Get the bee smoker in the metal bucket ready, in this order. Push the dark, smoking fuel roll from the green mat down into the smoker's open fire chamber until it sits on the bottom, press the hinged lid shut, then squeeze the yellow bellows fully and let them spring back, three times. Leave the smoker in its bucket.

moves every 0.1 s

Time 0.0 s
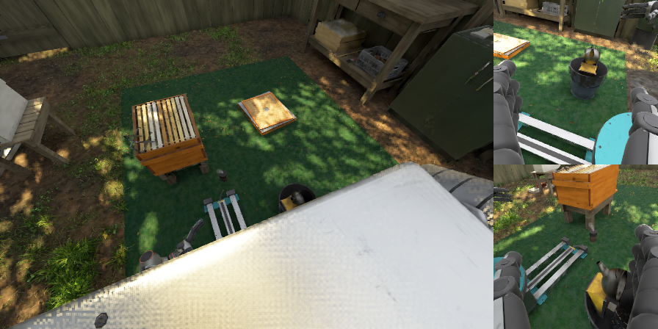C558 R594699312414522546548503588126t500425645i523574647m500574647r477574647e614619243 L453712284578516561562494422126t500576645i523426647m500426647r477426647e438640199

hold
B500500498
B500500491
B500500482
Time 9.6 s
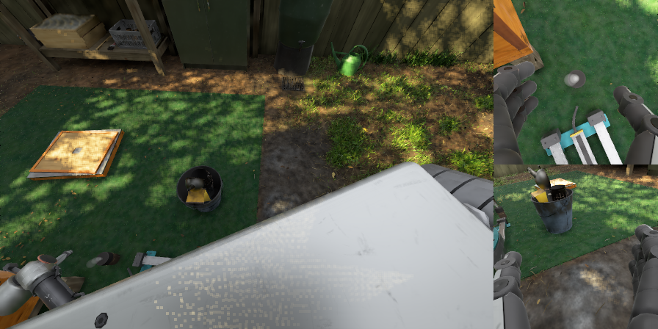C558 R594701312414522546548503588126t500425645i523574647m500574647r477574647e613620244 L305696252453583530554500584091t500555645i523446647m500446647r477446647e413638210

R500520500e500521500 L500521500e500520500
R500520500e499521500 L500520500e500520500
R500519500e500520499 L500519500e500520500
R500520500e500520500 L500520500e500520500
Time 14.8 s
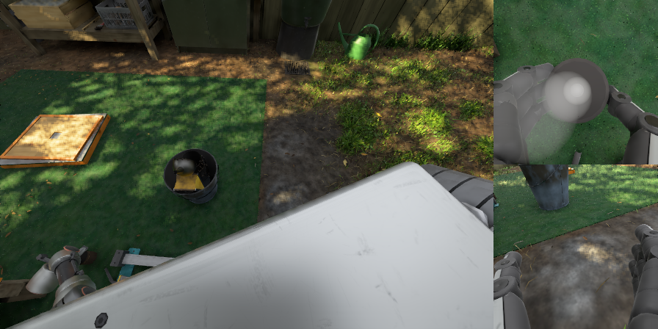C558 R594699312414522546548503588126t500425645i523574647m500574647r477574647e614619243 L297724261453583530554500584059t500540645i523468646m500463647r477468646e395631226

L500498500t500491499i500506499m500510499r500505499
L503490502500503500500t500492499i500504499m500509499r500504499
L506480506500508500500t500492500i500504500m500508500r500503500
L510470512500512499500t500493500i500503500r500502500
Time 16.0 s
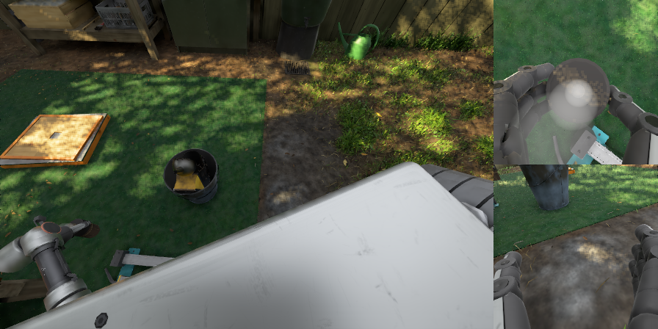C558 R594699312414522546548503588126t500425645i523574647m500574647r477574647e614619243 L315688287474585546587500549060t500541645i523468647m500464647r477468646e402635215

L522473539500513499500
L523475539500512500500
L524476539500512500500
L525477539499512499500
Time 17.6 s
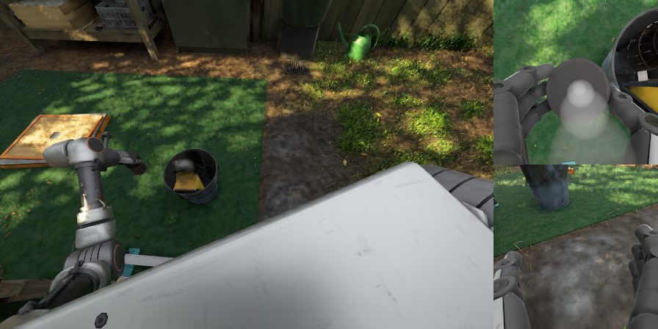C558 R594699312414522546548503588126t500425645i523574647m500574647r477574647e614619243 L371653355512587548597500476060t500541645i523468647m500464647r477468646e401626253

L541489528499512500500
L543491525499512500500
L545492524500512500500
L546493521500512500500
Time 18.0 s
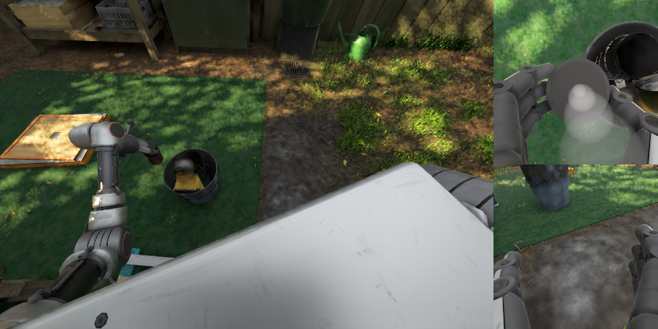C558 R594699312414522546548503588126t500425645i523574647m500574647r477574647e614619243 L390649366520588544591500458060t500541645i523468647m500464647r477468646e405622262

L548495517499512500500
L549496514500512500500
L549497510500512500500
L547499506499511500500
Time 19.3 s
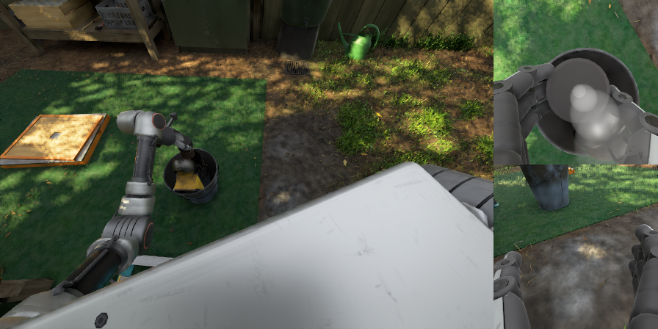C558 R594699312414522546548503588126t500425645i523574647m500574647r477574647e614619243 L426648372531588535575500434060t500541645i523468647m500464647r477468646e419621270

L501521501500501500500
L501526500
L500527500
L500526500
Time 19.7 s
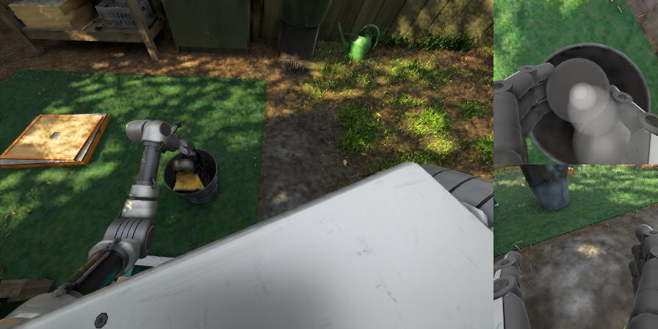C558 R594699312414522546548503588126t500425645i523574647m500574647r477574647e614619243 L426660372531588535575500434060t500541645i523468647m500464647r477468646e420623269

L500525500
L500522500
L500517500
L500509500
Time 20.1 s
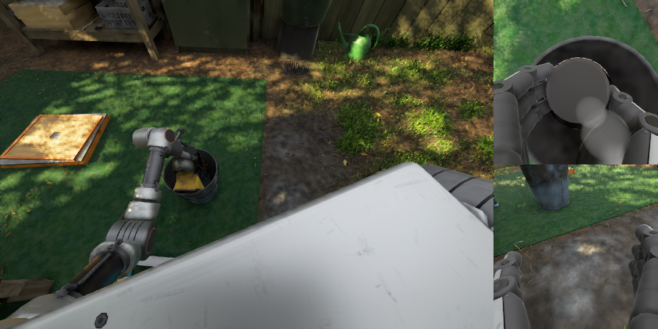C558 R594699312414522546548503588126t500425645i523574647m500574647r477574647e614619243 L426669372531588535575500434060t500541645i523468647m500464647r477468646e421623268

L500503499
hold
L500500500
Lt500493499m500506499
Lt500498500i500501500m500502500r500501500
Lt500501500i500499500m500499500r500499500
Lt500501500i500498500r500498500
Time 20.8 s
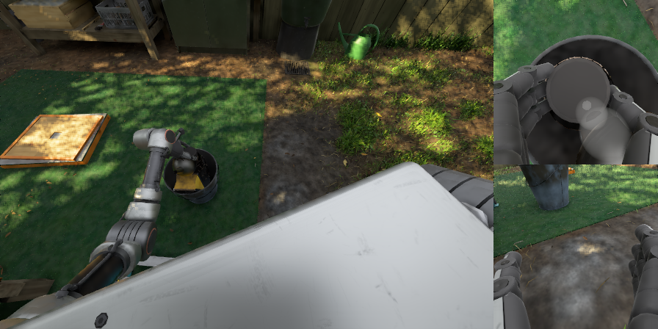C558 R594699312414522546548503588126t500425645i523574647m500574647r477574647e614619243 L426669372531588535575500434062t500543645i523467647m500463647r477468646e421624268

Lt500502500i500498500m500498500r500498500
Lt500502500i500497500m500497500r500497500
Lt500505500i500494500m500494500r500493500
Lt500504500i500491500m500495500r500491500
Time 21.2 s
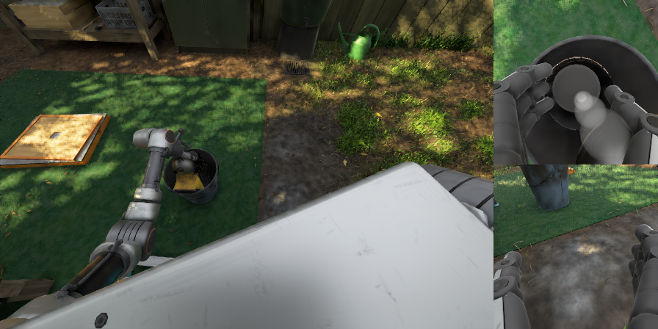C558 R594699312414522546548503588126t500425645i523574647m500574647r477574647e614619243 L426669372531588535575500434067t500545645i523464647m500460647r477465646e421624268

Lt500502500i500493500m500497500
Lt500498500
Lr500498500
hold
hold
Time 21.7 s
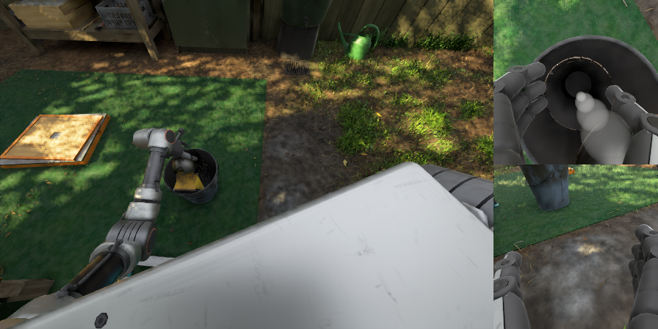C558 R594699312414522546548503588126t500425645i523574647m500574647r477574647e614619243 L426669372531588535575500434070t500545645i523457647m500457647r477458646e421624268

L503489500500501500500t500502500i500496500m500497500r500496500
L506476498501503500500t500508500i500491500m500491500r500491500
L507465495501506501500t500514500i500486500m500486500r500486500
L507458490501507502500t500513500i500488500m500488500r500488500e493499499
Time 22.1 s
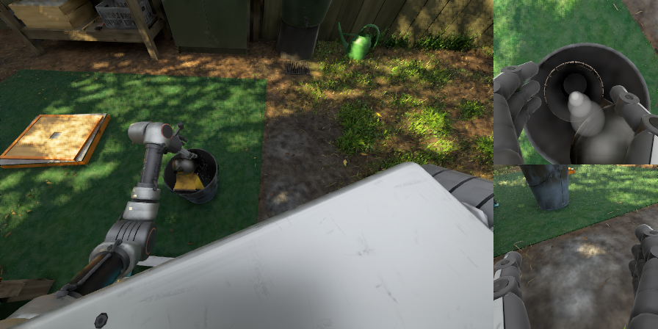C558 R594699312414522546548503588126t500425645i523574647m500574647r477574647e614619243 L429657371532588535571502429088t500553645i523447647m500447647r477447647e420623268

L506456482502509503500r500492500
L504458473502510503500
L501464465501510502500
L497471459501511503500
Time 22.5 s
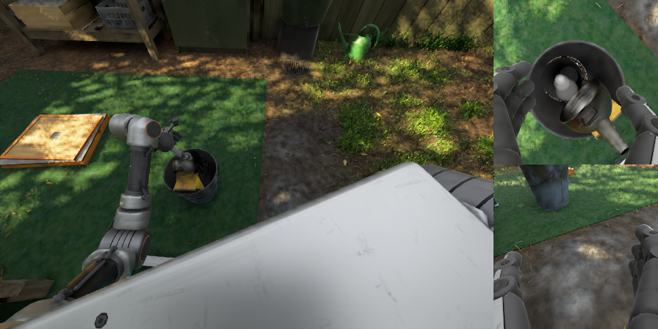C558 R594699312414522546548503588126t500425645i523574647m500574647r477574647e614619243 L430641360532589533561507421098t500559645i523443647m500443647r477442647e416626263

L495479454502512503500e469506472
L494487450502511503500e450501463
L492495448501511502500e443496458
L492501448501512502500e445491454
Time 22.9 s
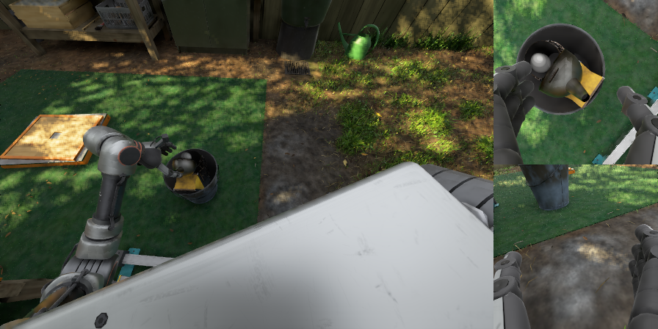C558 R594699312414522546548503588126t500425645i523574647m500574647r477574647e614619243 L428635338533589531547513413099t500559645i523442647m500443647r477442647e398627247

L492508449501512502500e458493452
L492515450501513503500e474497451
L494522456501514503500
L497527464502514503500
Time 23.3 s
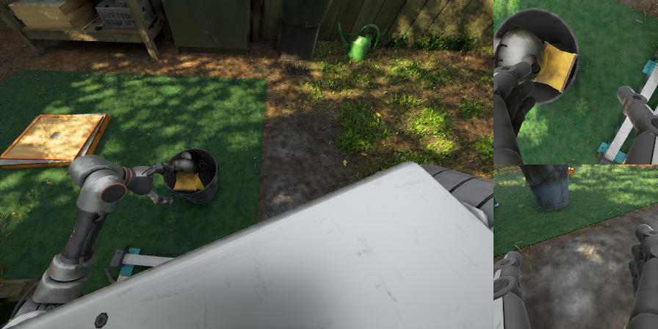C558 R594699312414522546548503588126t500425645i523574647m500574647r477574647e614619243 L425643315534590527526519405099t500559645i523442647m500443647r477442647e385625226

L503527479502511503500
L510523493501507502500
L515515500
L515508504
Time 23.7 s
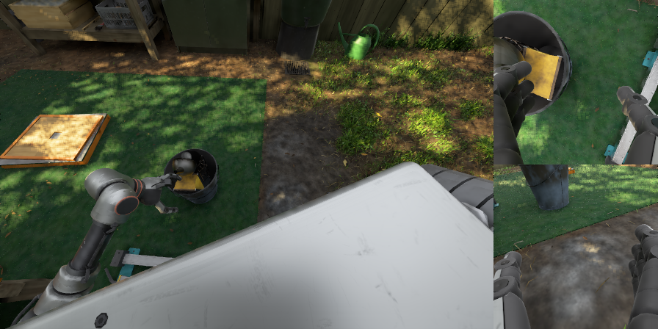C558 R594699312414522546548503588126t500425645i523574647m500574647r477574647e614619243 L429651312534591525517521404099t500559645i523442647m500443647r477442647e386626219

L509501513499499500500
L503496521498499500500
L501493528497499500500
L501492532497498499500m500499499
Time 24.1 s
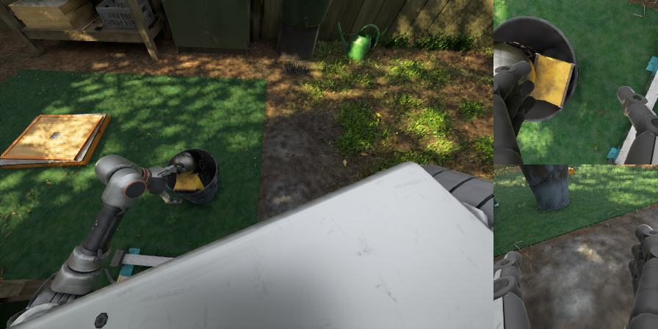C558 R594699312414522546548503588126t500425645i523574647m500574647r477574647e614619243 L431649322534591523519517403098t500559645i523442647m500443647r477442647e389627230

L501490533496497499500
L501489533495496500500m500498499
L501490533495496500500
L501493533495496499500
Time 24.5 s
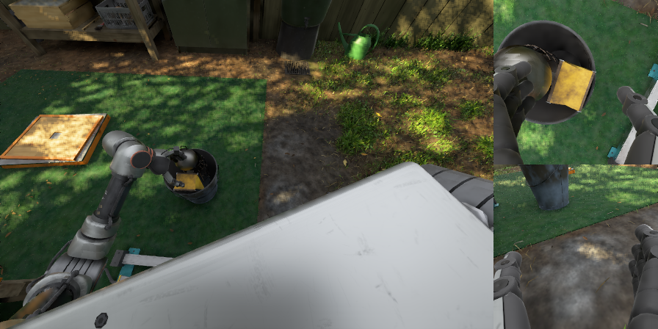C558 R594699312414522546548503588126t500425645i523574647m500574647r477574647e614619243 L431645337534592518524510403099t500559645i523442647m500442646r477442647e392624247

L501497534495496500500m500498500
L502501534495496500500
L502505533496496500500
L502509531497496500500m500501500
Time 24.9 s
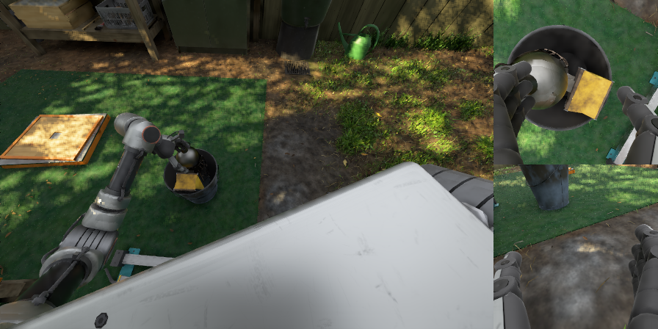C558 R594699312414522546548503588126t500425645i523574647m500574647r477574647e614619243 L432646351533593512530502405100t500559645i523442647m500441646r477442647e397618262

L501513528498496500500
L500515524499496500500
L500516520
L499516516500499501500
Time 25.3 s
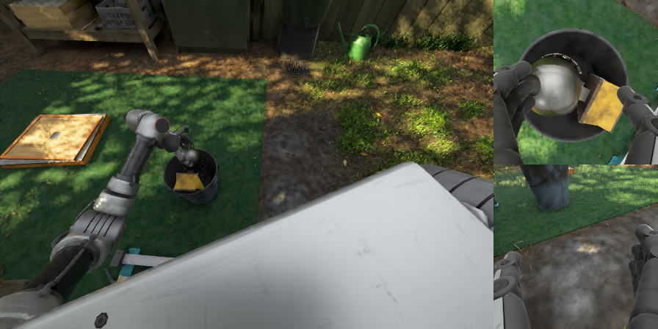C558 R594699312414522546548503588126t500425645i523574647m500574647r477574647e614619243 L432652361533594511534499406099t500559645i523442647m500442646r477442647e402615271

L498513511
L499511507
L500510504
L500509503
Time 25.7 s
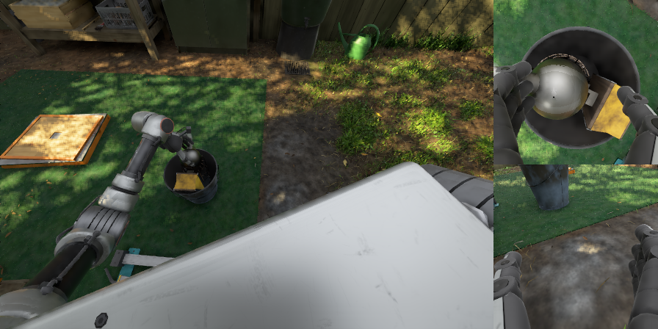C558 R594699312414522546548503588126t500425645i523574647m500574647r477574647e614619243 L432658364533594511534499406099t500559645i523442647m500442646r477442647e404614273

L500508502
L500508501
L500508500
Lm500499501
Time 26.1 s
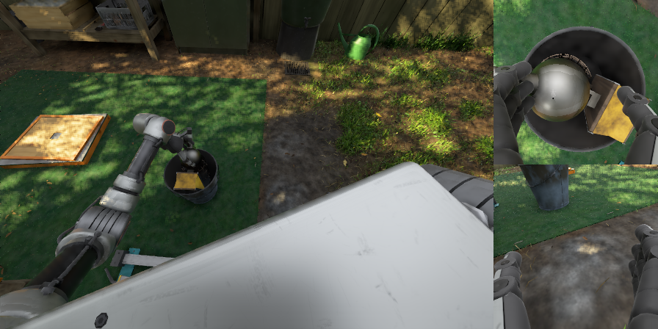C558 R594700312414522546548503588126t500425645i523574647m500574647r477574647e614619243 L432659366532594513534502406099t500559645i523442647m500443646r477442647e405614273

hold
Lm500498501
L500504498
L499496497498501499500r500501500
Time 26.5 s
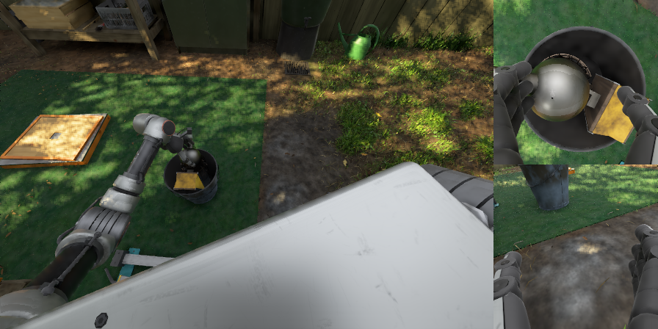C558 R594699312414522546548503588126t500425645i523574647m500574647r477574647e614619243 L432659365532594513534502406099t500560645i523442647m500442647r477441647e404614273

L497486494498502499500
L493479486498505501500
L489480477498508504500m500501500
L484492468498511506500m500501500
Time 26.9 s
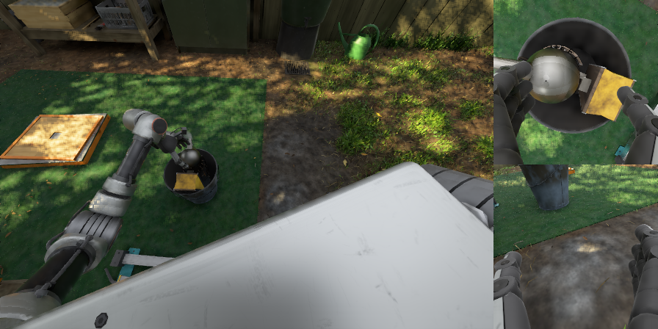C558 R594699312414522546548503588126t500425645i523574647m500574647r477574647e614619243 L428652357529595509525501403100t500559645i523442647m500442647r477442647e400614270

L482504461498513508500
L483514461499512509500
L487520466501511510500
L493525475504509510500
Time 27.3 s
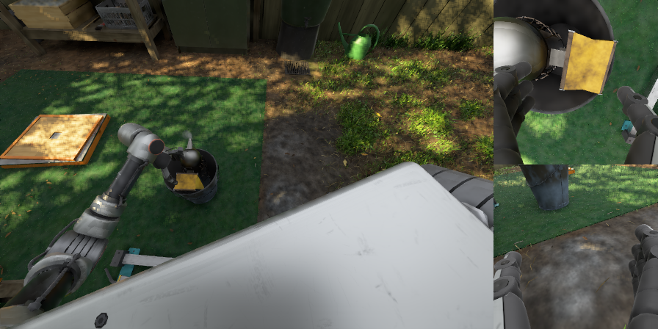C558 R594699312414522546548503588126t500425645i523574647m500574647r477574647e614619243 L422657343518598505509504401100t500559645i523442647m500442647r477442647e392618258

L498527484505507509500
L500523491505505507500
L500516494504503505500
L501508497
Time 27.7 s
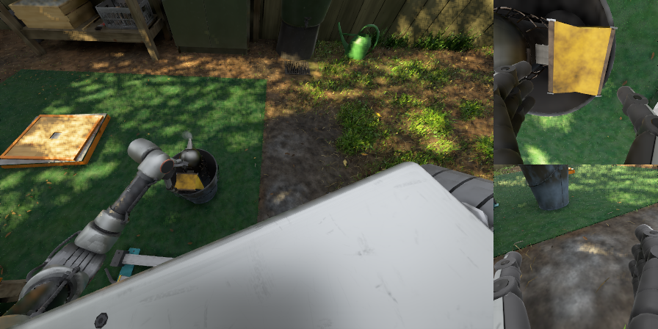C558 R594699312414522546548503588126t500425645i523574647m500574647r477574647e614619243 L421667338508599512500512401100t500559645i523442647m500442647r477442647e391621250

hold
hold
L500500500
L500501500500501500500
L499507500
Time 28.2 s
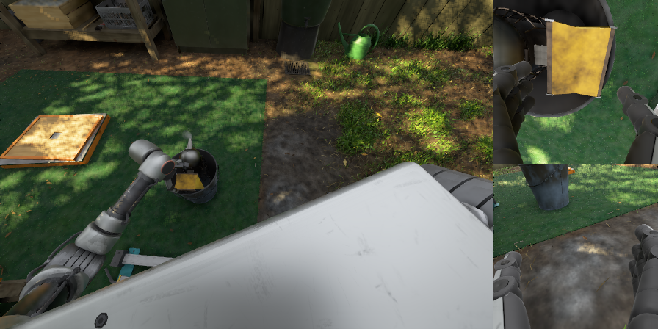C558 R594699312414522546548503588126t500425645i523574647m500574647r477574647e614619243 L421668338507599512499512401100t500559645i523442647m500442647r477442647e391621250

L498514499501502500500
L499517499
L499517500500501500500
L500515500
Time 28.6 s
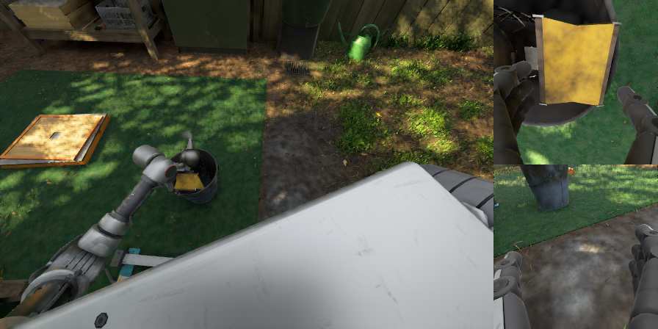C558 R594699312414522546548503588126t500425645i523574647m500574647r477574647e614619243 L420675337508599512497512401100t500559645i523442647m500442647r477442647e391622249

L500512500
L500507500
hold
hold
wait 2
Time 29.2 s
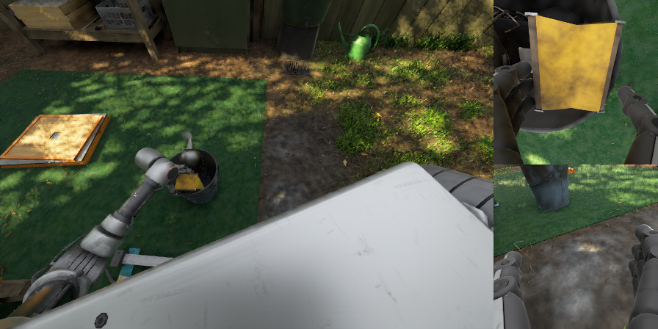C558 R594699312414522546548503588126t500425645i523574647m500574647r477574647e614619243 L420678337508599512497512401100t500559645i523442647m500442647r477442647e392623248

Lt500498500i500502500m500502500r500503500
L500500502t500492500i500508500m500508500r500508500
L500500503501500500500t500488500i500511500m500511500r500512500
L501500503i500511500m500511500r500512500
L501500503502500500500t500493500i500511500m500511500r500512500
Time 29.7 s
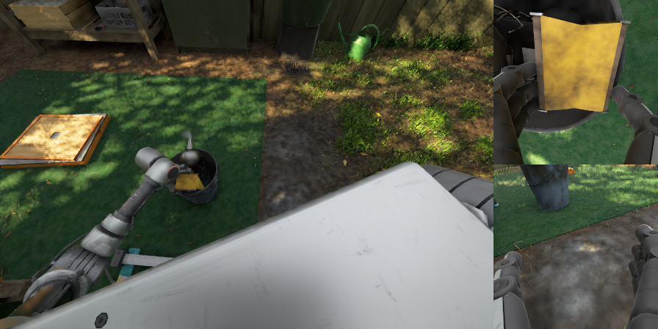C558 R594699312414522546548503588126t500425645i523574647m500574647r477574647e614619243 L420678338508599513497513401084t500552645i523450647m500450647r477450647e392623249

L500500504502500500500t500505500i500499500m500499500r500501500
L500500505503500500500t500495501i500502500m500502500r500502500
L500499505504500500500t500483500i500505500m500505500r500505500
L500500505504500500500t500474499i500512500m500511500r500511500
